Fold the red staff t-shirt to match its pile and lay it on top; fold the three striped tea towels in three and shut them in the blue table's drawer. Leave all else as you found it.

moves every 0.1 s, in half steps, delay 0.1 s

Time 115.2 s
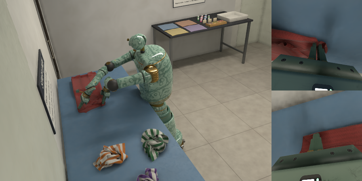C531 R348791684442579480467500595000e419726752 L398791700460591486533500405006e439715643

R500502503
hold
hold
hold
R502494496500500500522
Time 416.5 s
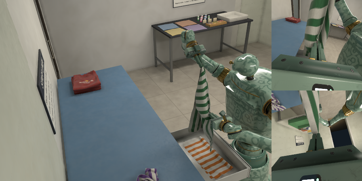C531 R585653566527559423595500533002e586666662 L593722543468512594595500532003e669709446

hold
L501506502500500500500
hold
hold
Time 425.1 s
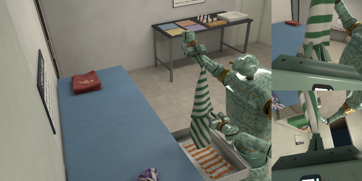C531 R586652565527557423595500533002e585666661 L592723546468508594595500532026e664714447

hold
hold
hold
hold
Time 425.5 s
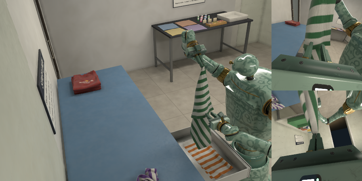C531 R586652565527557423595500533002e585666661 L592723546468508594595500532026e664714447

hold
hold
hold
hold
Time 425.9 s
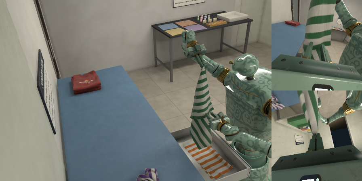C531 R586652565527557423595500533002e585666661 L592723546468508594595500532026e664714447

hold
hold
hold
hold
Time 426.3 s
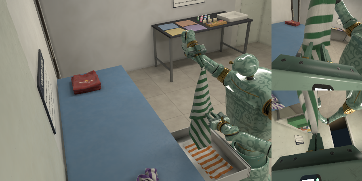C531 R586652565527557423595500533002e585666661 L592723546468508594595500532026e664714447

hold
hold
hold
hold
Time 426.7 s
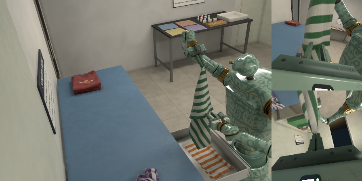C531 R586652565527557423595500533002e585666661 L592723546468508594595500532026e664714447

hold
hold
hold
hold
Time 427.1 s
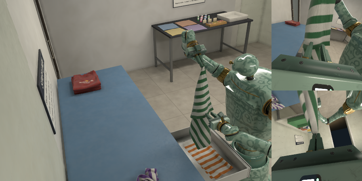C531 R586652565527557423595500533002e585666661 L592723546468508594595500532026e664714447

hold
hold
hold
R500498500500512500500 L498498483
R497496500500524500500 L495496467
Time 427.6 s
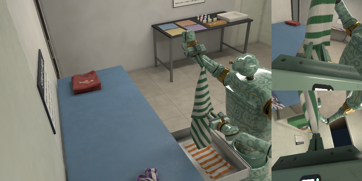C531 R586652565526557422595500532002e586666661 L592723546468508594595500532026e665714447

R497494500500528500500 L494494460500498500500
R499494498498528501500 L495496461
R497496500498528501500 L494496460502498499500
R496496501500530500500 L494496460502498499500
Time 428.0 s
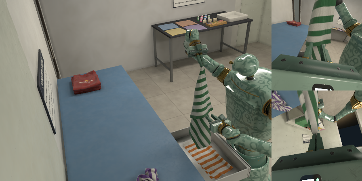C531 R585652564510557418599500512002e589664665 L591722537467508594594500533026e670714446

R496496501500530500500 L495496461501498502500
R497496500500528500500 L495496461501498502500
R497496500500528500500 L494494460
R497496503500528500500 L494494463500498500500
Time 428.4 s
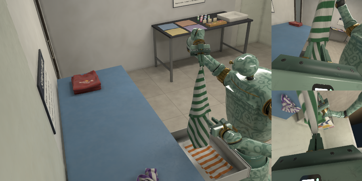C531 R584651564495557418600500493002e592661667 L590722530466507594594500534026e673714446

R496496501501530502500e514488498 L495496476500496500500
R496496498500534500500e511490491 L495498488e502492499
R496498495500534500500e508488488 L495498497
R496498498500534500500e509484486 L495498497
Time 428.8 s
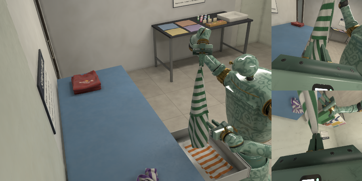C531 R583651564477557422596500471002e595659667 L588721524464507593593500536026e674713445

R497496500500534500500e510482484 L496500498500498500500
R497498500500534500500e508482479 L495500497
R496498498501534502500e509482476 L495498497500498500500
R496498498501536502500e510480472 L495498497
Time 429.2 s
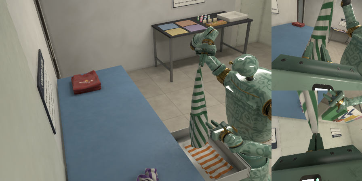C531 R582650564458558430586499449002e597655664 L587721524463507593593500537026e674712445

R497498500498536501500e512480471 L495498497500498500500
R500498500498534501500e512480468 L495498497
R498498501500534500500e512480465 L495498497500498500500
R497496500500534500500e515480463 L495498497
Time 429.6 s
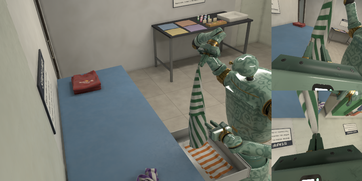C531 R581650563441557443570500429002e599651658 L586721523462507592592500538026e673712446

R498498501500534500500e517480461 L495500497500498500500
R498498501500534500500e515480460 L495500497
R498498501500534500500e517480459 L495498497500498500500
R500498503500534500500e518482457 L495498497
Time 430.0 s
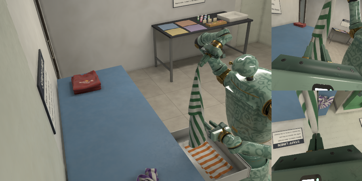C531 R580650563429557459550500413002e602647650 L584721522461507592592500539026e673712446

R500498503501536502500e521484457 L495498497500498500500
R501498502500532500500 L495498497
R501498502500520500500e513490475
hold
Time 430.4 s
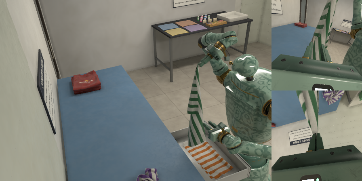C531 R579650564421558478527500404002e607644641 L583720521460507591592499540026e672712446

L500500503
hold
hold
R503498500
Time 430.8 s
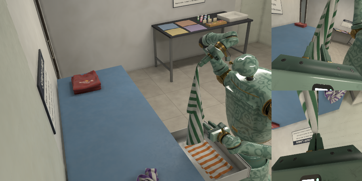C531 R579650564421558480524500403002e607643640 L583721521460507591592500540026e672712446

hold
hold
hold
hold
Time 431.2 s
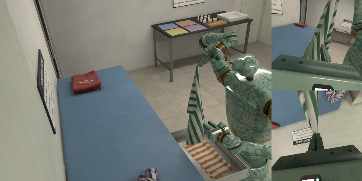C531 R580650564421558480524500403002e607643640 L583721521460507591592500540026e672712446

hold
hold
hold
hold
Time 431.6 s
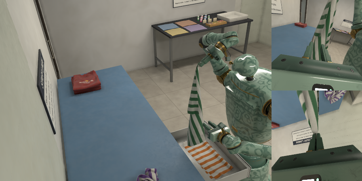C531 R580650564421558480524500403002e607643640 L583721521460507591592500540026e672712446

hold
hold
hold
hold
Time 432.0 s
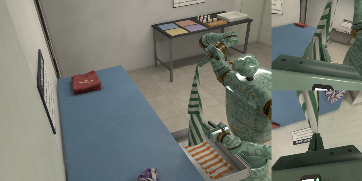C531 R580650564421558480524500403002e607643640 L583721521460507591592500540026e672712446

hold
hold
hold
hold
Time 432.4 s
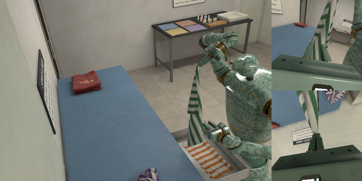C531 R580650564421558480524500403002e607643640 L583721521460507591592500540026e672712446

hold
hold
hold
hold
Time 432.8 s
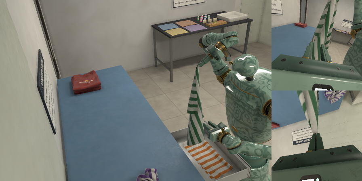C531 R580650564421558480524500403002e607643640 L583721521460507591592500540026e672712446

hold
hold
hold
hold
hold
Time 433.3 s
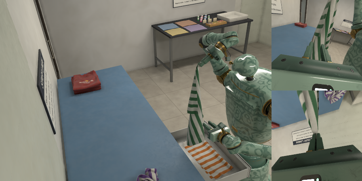C531 R580650564421558480524500403002e607643640 L583721521460507591592500540026e672712446

hold
hold
hold
hold
